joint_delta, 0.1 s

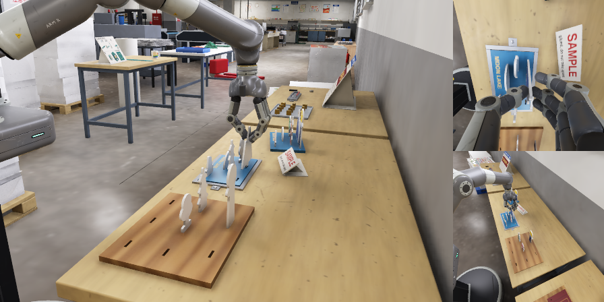R joints -41 53 9 61 -33 77 26, 574 496 120, 6 -2 -100, 100 6 6, 1, tips 0 -11 174, 30 20 178, 0 13 176, -30 20 178. Torso joints 750. Camera 901 -547 439, -34 88 -33, 93 36 2

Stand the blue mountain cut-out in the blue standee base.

R501499500504501496501499t500503498i500500500m500494498r500500500
